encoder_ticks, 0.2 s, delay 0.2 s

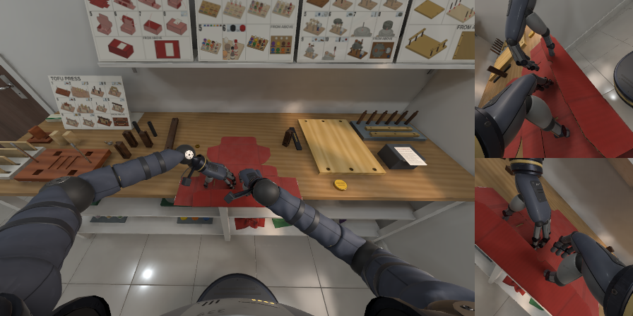R joints 25 23 -54 116 2 -76 46, 483 -29 897, 16 4 -99, 95 26 17, 43, tips 15 19 124, 21 76 125, 4 77 125, -12 77 122, -27 79 109. L joints 61 36 -84 82 100 -50 -58, 512 79 854, 1 -3 -100, 0 100 -3, 96, tips 15 13 122, 21 -106 124, 4 -108 125, -13 -107 122, -28 -104 102. Torso joints 761. Base. Head 0 48. Camera 125 0 1471, 67 0 -74, 0 -100 0
2330,2308,1437,3364,2072,1180,2568,43,15,19,124,21,76,125,4,77,125,-12,77,122,-27,79,109,2739,2452,1096,2986,3188,1479,1393,96,15,13,122,21,-106,124,4,-108,125,-13,-107,122,-28,-104,102,761,0,0,2048,2049,2595

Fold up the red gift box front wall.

2315,2326,1423,3475,2026,1118,2591,40,16,23,124,21,76,125,4,77,125,-12,78,122,-27,79,109,2729,2443,1091,2966,3189,1477,1381,68,15,-8,125,21,-88,125,4,-92,125,-12,-88,122,-27,-94,108,761,0,0,2048,2051,2595
